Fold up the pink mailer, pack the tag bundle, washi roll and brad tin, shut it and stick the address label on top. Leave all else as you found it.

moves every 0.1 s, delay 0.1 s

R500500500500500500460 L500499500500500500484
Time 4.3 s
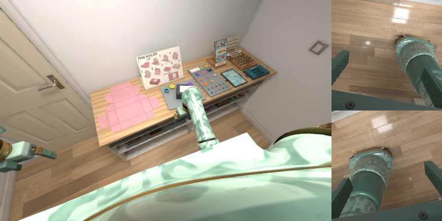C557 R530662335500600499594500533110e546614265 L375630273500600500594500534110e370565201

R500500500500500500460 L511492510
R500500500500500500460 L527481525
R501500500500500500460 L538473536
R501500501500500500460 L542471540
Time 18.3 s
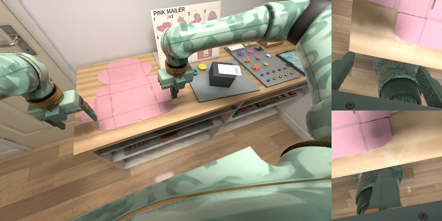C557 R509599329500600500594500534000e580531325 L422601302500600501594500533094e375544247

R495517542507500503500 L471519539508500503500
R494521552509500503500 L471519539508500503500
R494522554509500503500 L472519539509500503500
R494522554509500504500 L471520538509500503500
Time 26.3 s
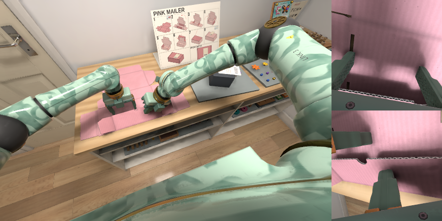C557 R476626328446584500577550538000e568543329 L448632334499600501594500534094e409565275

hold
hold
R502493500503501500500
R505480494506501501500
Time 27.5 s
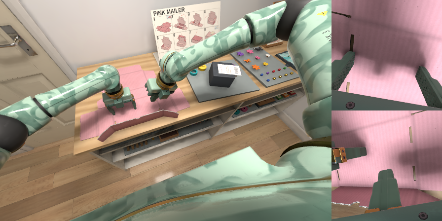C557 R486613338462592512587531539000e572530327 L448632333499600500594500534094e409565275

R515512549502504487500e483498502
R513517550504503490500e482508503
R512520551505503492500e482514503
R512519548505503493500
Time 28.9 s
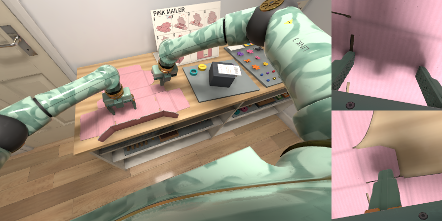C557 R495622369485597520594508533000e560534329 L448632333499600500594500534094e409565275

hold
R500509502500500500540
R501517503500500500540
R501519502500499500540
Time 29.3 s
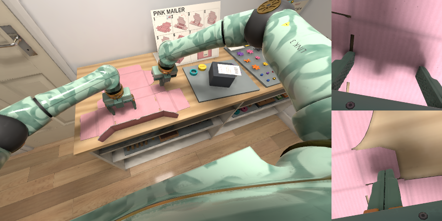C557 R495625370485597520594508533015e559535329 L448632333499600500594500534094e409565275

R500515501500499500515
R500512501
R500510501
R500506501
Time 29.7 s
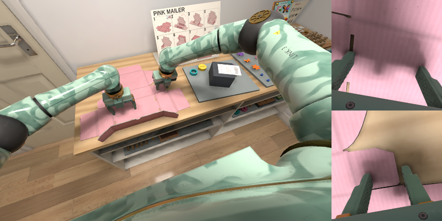C557 R495631370485597520594508534046e558540329 L448631333499600500594500534094e409565275

hold
R500502501
hold
R499502501
R497501500
R494501499
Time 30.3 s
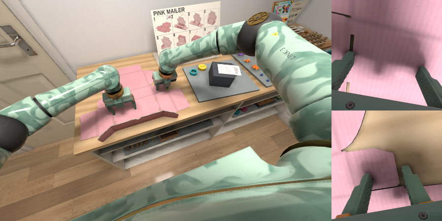C557 R495631370485597520594508533046e558541329 L448632333499600500594500534094e409565275

R492501498500500501500
R493501498
R495500499
R495498499
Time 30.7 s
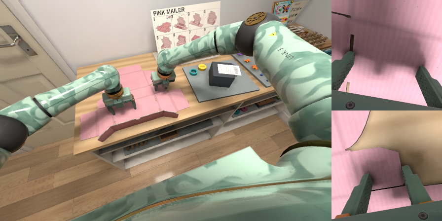C557 R493631370485597520594507533047e556541329 L448632333499600500594500534094e409565275

R495495499
R495491499
R494488498
R493488498
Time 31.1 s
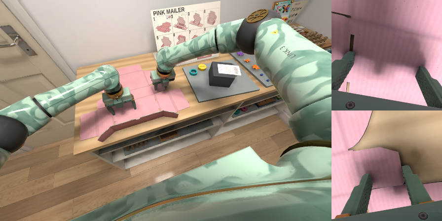C557 R493629369485597521594507533047e556540329 L448631333499600500594500534094e408565275

R492488498
R490487497
R488487496
R490489497e496491500
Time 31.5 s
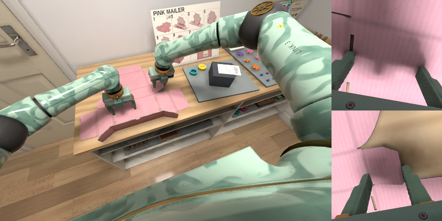C557 R491623369485597521594507533047e556536329 L448632333499600500594500534094e408565275

R499492500498500504500
R509496504497500508500
R516501507495500513500
R517507506492499516500
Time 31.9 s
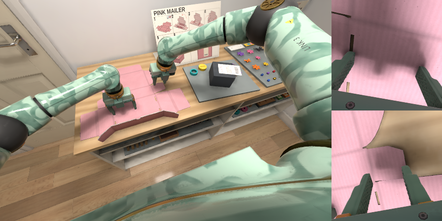C557 R493620369478596518593515533046e560534329 L448631333500600500594500533094e409565275

R512512505491499517500
R506514503491499517500
R501512501492499517500
R499509500493500516500
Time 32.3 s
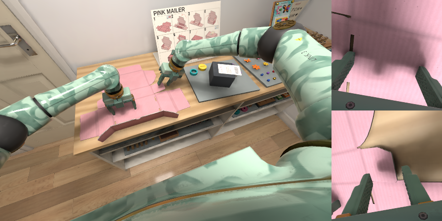C557 R497624371456589506586541531046e573545327 L448631333499600500594500533094e409565275

R499505501495500511500
hold
hold
hold
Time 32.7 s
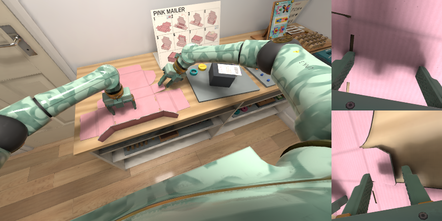C557 R497626371445583501580553528046e576553325 L448631333499600500594500533094e409565275

R496502499
R492502498
R490502497
R491500497
R490492497
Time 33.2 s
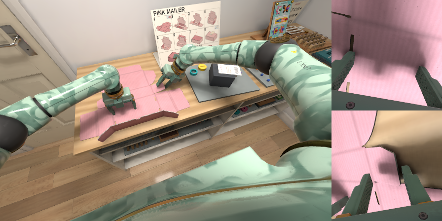C557 R494627370445583501580553528046e575553326 L448631333499600500594500533094e409565275

R488484497
R483480495499499500500e492485504
R480481494
R472484494497498499500
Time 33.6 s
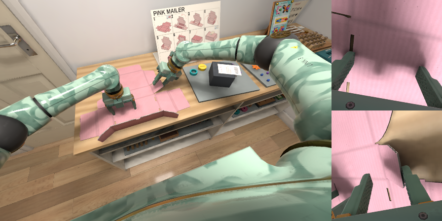C557 R489621368445583500580553529046e573549327 L448631333499600500594500533094e409565275

R467489495496497498500
R463497494496497498500
R464506493496498499500
R470516492497498499500
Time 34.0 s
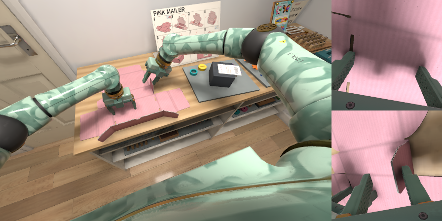C557 R477616366447584494580552529046e561547328 L448631333499600500594500533094e409565275

R477522493499499498500
R484522495501500496500
R490519497502500495500
R495511499502500496500
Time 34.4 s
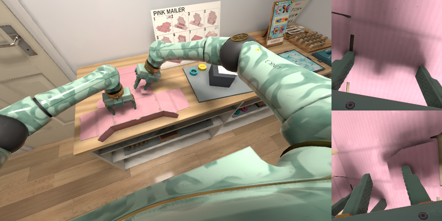C557 R466624362450586491581550529046e549552327 L448631333499600500594500533094e409565275

hold
hold
hold
R498500517505499496460 L499511498
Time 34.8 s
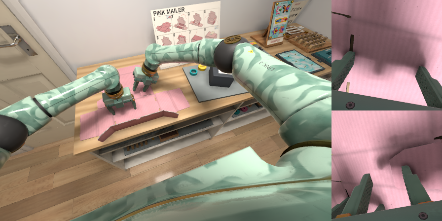C557 R465626362453588493583547530046e546553327 L448631333499600500594500533094e409565275

R497497533511499491460e468493495 L499513498
R499495540513500488467 L499513498
R504494536513500487500
R515498528512501486500
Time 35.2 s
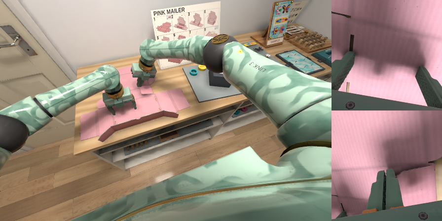C557 R464625372463593503587534535000e535551325 L448632334499600500594500533094e409565275

R523500520510503485500
R528502516509504485500
R528502513508504486500
R521503501503503490500
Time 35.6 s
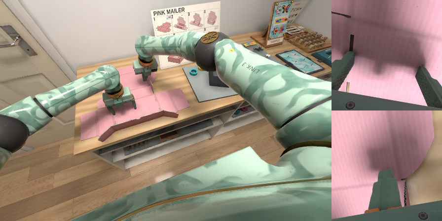C557 R473625381483597518593509536000e531548324 L448632334499600500594500533094e409565275

R512502489498501495500
R507495486499500498500e513481506
R506487488502500500500
R505484486503500501500
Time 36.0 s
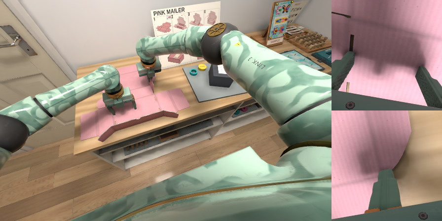C557 R479624379493598521594500533000e535543326 L448632333499600500594500533094e409565275

R505484485504500502500e524481506
R506486483505500502500
R507488481505500502500e523485503
R507492479504500502500e521489502
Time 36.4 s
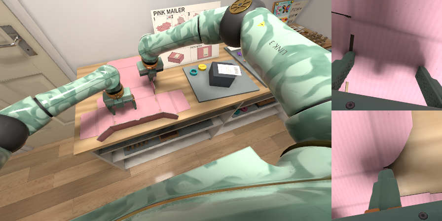C557 R481617373490595529594500533000e544533328 L448632333500600500595500533093e409565275

R507496478504500502500e518490501
R507499478505500502500e515492501
R508503477505500502500e515498501
R508506478505500502500e515505501 L498510499
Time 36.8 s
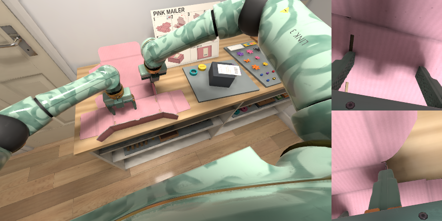C557 R484612365487591538594500533000e552527329 L448631333500600500595500533093e409565275

R508509479505500502500e512508501 L498508499
R506512482504500501500 L498505499
R505514487502500500500 L498502499
R503513494501500500500
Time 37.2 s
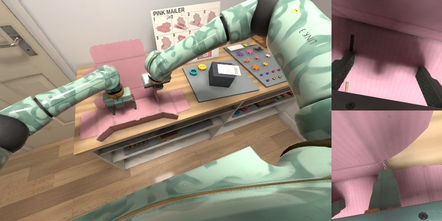C557 R487613357483587547594500533000e558528329 L448632333499600500594501533094e409565275

hold
hold
R500510503
L498500497499501501460
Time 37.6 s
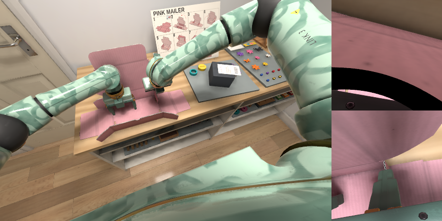C557 R487614354483586548594500533000e558529329 L448631333498600500594502533094e409565275

L494488485499501499460
L488474474500500497464
L479469470499497495500
L471472471497492494500
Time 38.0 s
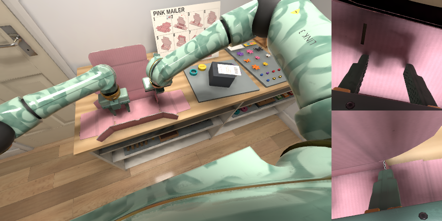C557 R487614354483586548594500533000e558529329 L446626327500600500594500533053e402563272

L468477475495488493500
L468482480494485491500
L470487487493481488500
L471492493492477486500
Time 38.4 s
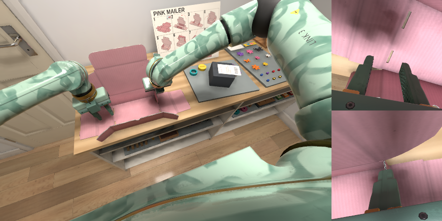C557 R487614354483586548594500533000e558529329 L434616316511599497588492547041e386557260

L472495497491475485500
L473497499491475485500
L476498503492475485500
L479499507492475485500
